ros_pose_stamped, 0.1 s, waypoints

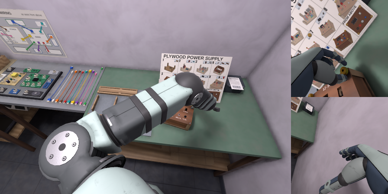R 332 -454 549, 0 0 -100, 100 0 0, 81, tips 13 -10 103, 18 89 104, 3 90 105, -11 90 102. L 638 160 93, 0 0 -100, -84 -55 0, 7, tips 4 -26 104, 23 -52 105, 5 -38 59, -9 -35 51. Base. Head 43 52. Camera 110 51 765, 45 42 -79, 69 -73 0
right_pose: {position: {x: 0.3323, y: -0.4537, z: 0.5491}, orientation: {x: -0.707, y: -0.707, z: 0.000, w: 0.001}}
right_gripper: {position: 0.0806}
right_thumb: {thumb_x: 0.0125, thumb_y: -0.0103, thumb_z: 0.1033}
right_index: {index_x: 0.0178, index_y: 0.0890, index_z: 0.1043}
right_middle: {middle_x: 0.0033, middle_y: 0.0896, middle_z: 0.1053}
right_ring: {ring_x: -0.0105, ring_y: 0.0899, ring_z: 0.1022}
left_pose: {position: {x: 0.6380, y: 0.1596, z: 0.0933}, orientation: {x: -0.879, y: 0.476, z: 0.001, w: 0.001}}
left_gripper: {position: 0.0065}
left_thumb: {thumb_x: 0.0040, thumb_y: -0.0259, thumb_z: 0.1045}
left_index: {index_x: 0.0228, index_y: -0.0520, index_z: 0.1054}
left_middle: {middle_x: 0.0051, middle_y: -0.0380, middle_z: 0.0589}
left_ring: {ring_x: -0.0086, ring_y: -0.0350, ring_z: 0.0514}
base: {forward: 0.0000, left: 0.0000, turn_left: 0.000}
head: {pan: 0.757, tilt: 0.906}

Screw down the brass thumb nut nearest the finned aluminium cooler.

right_pose: {position: {x: 0.3317, y: -0.4540, z: 0.5494}, orientation: {x: -0.707, y: -0.707, z: 0.000, w: 0.001}}
left_pose: {position: {x: 0.6373, y: 0.1590, z: 0.0935}, orientation: {x: -0.881, y: 0.473, z: 0.005, w: -0.002}}
left_gripper: {position: 0.0121}
left_thumb: {thumb_x: 0.0150, thumb_y: -0.0229, thumb_z: 0.1045}
left_index: {index_x: 0.0128, index_y: -0.0540, index_z: 0.1054}
left_middle: {middle_x: 0.0051, middle_y: -0.0380, middle_z: 0.0590}
left_ring: {ring_x: -0.0086, ring_y: -0.0349, ring_z: 0.0508}
base: {forward: 0.0000, left: 0.0002, turn_left: 0.000}
head: {pan: 0.747, tilt: 0.907}
